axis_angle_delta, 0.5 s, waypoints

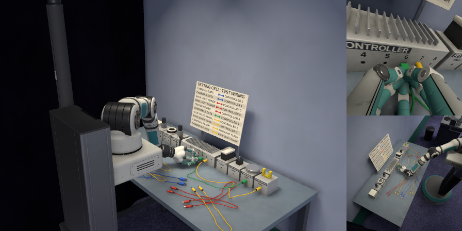R 708 305 861, 87 -38 -33, -50 -72 -49, 8, tips 0 -10 146, 7 -1 144, 7 10 147, -9 10 147, -7 -2 144. Base. Camera -461 -951 1748, 58 74 -34, 78 -62 0

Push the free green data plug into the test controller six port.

position: 1.4 0.3 0.3; rotation: 0.27 -0.62 0.73 0.8; gripper: 0.0; thumb: 0.0 0.9 -0.5; index: -0.9 0.2 -0.6; middle: -0.9 -1.3 -0.9; ring: 1.0 -1.2 -0.9; little: 1.0 0.2 -0.6
base: 0.0 0.0 0.0
